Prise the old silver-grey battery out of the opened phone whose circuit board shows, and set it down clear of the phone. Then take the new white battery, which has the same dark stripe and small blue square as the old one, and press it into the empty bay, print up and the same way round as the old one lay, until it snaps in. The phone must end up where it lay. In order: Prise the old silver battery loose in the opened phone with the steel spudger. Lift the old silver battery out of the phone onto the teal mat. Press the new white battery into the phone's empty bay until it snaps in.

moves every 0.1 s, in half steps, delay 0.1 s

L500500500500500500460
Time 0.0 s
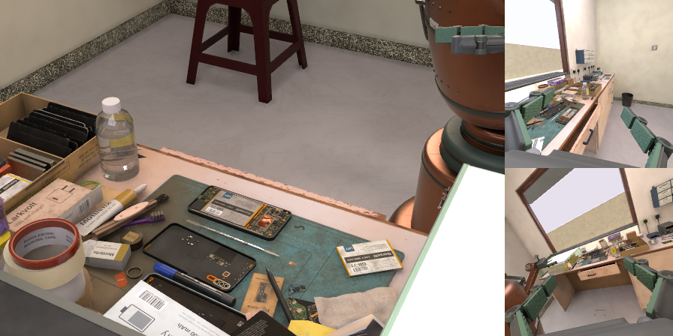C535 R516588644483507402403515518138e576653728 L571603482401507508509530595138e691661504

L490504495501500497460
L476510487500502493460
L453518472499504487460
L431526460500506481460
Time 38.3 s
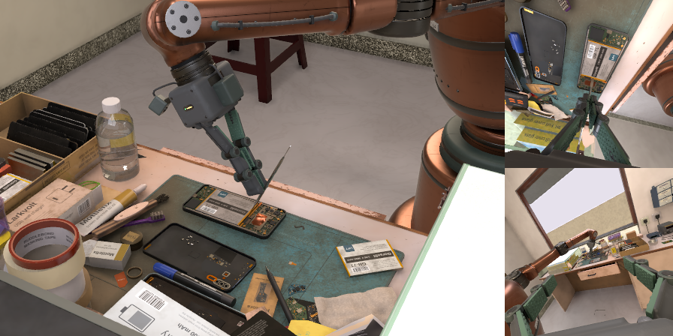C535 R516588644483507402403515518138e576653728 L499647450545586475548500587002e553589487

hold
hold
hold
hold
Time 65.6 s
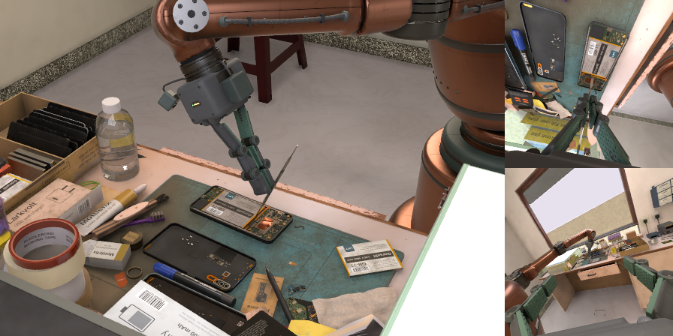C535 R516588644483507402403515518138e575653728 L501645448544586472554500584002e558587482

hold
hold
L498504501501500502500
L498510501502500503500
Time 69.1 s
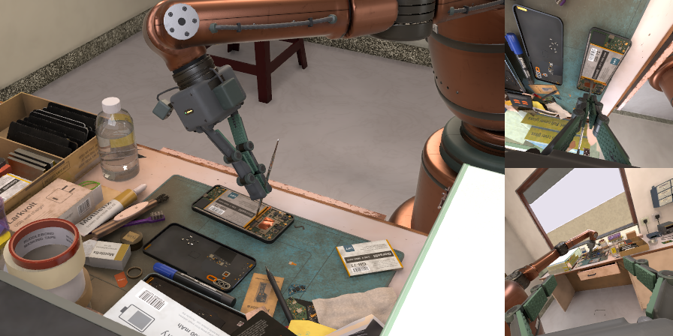C535 R516588644483507402403515518138e575653728 L500647449547583470554500584002e553590486

hold
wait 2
L502498499
L502494499
L503490498
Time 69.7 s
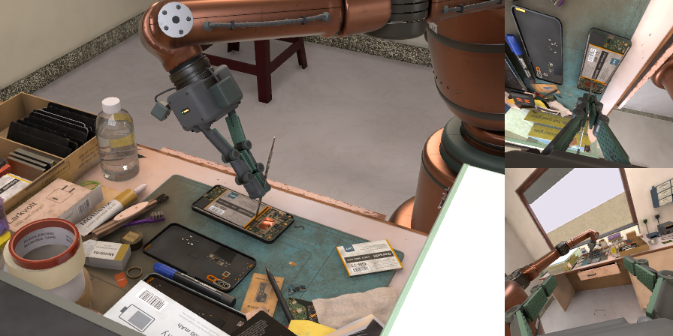C535 R516588644483507402403515518138e575653728 L499647449549581468554500584002e552590488

L503486498
hold
hold
hold
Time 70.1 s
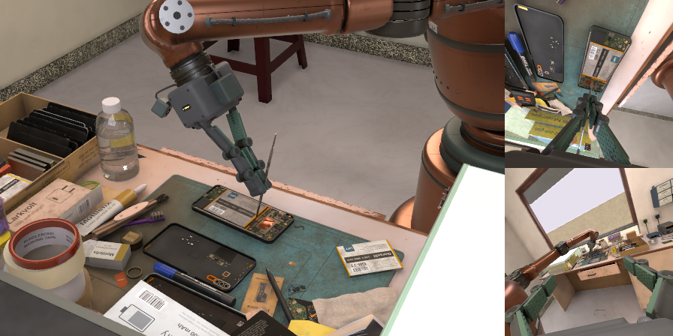C535 R516588644483507402403515518138e575653728 L500646449549581468554500584002e553589487

hold
L503496501
L505490497501500502500
L513484490505498509500
L517480482510498517500
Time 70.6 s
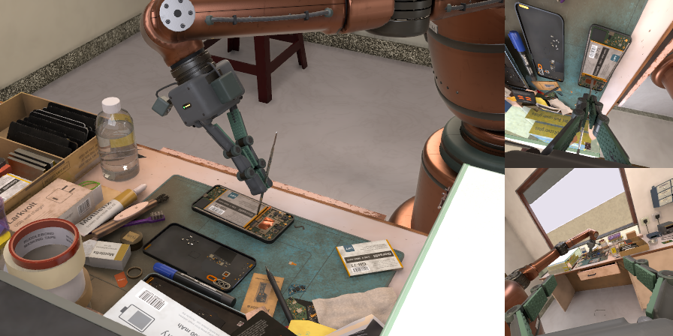C535 R516588644483507402403515518138e575653728 L500645448548581468555500584002e553588487

L512482481517498525500
L500488481522498533500
L489496486524498537500
L483502487524498539500
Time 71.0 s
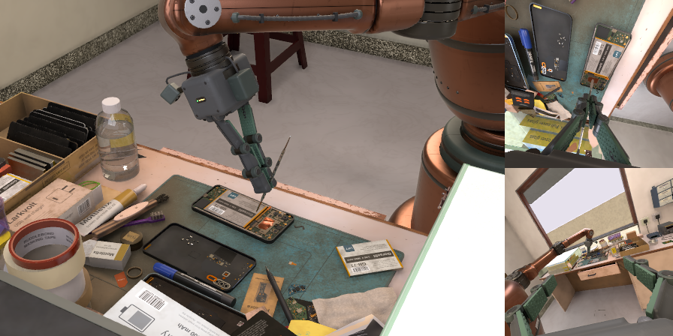C535 R516588644483507402403515517138e575653728 L501642445536590477554500584002e561586479

L481506488525498541500
L478508487525498541500
L478510490525498541500
L478510490525498541500
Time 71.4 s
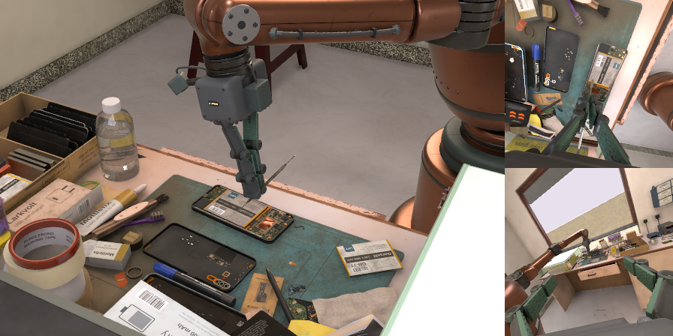C535 R516588644483507402403515518138e575653728 L498644443512599492552501585002e574586470

L476512491525498541500
L476514491525498541500
L474516492525498541500
L474518492525498541500
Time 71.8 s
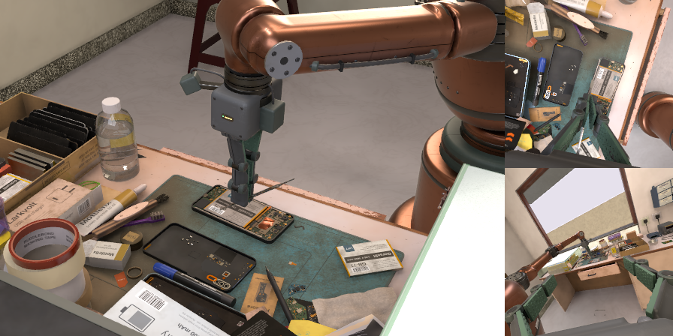C535 R516588644483507402403515517138e575653728 L494646442492600504551501586002e581588465

L473520493525498541500
L474522495525498541500
L475530497524498539500
L476536496523498538500
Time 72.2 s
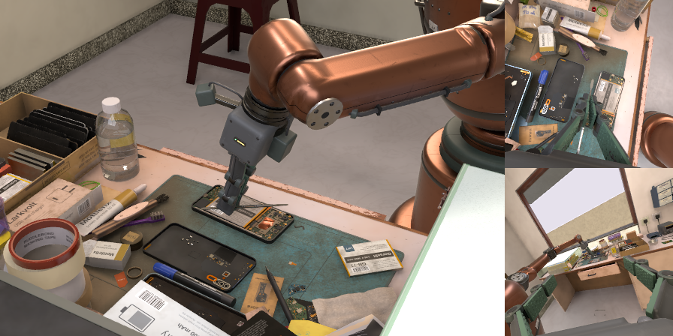C535 R516588644483507402403515517138e575653728 L489650441466592519550500586002e592591460

L484540496520498533500
L491542496516498527500
L498538497511498519500
L502532499
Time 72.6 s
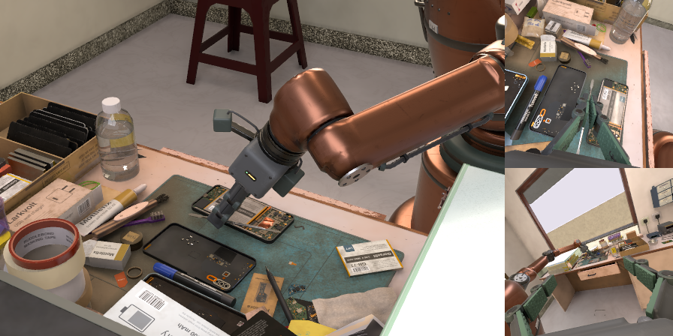C535 R516588644483507402403515518138e575653728 L487656440453584527550500587002e597595458

L500520500
hold
hold
hold
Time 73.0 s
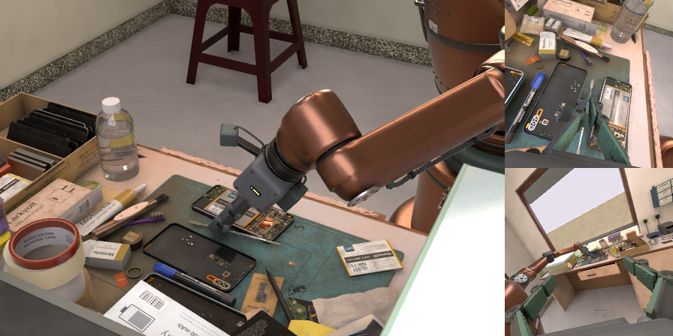C535 R516588644483507402403515518138e575653728 L487659440450582528549500587002e599597457

L502500499500500500510
L502500499500500500505
hold
L501498502
L501496502
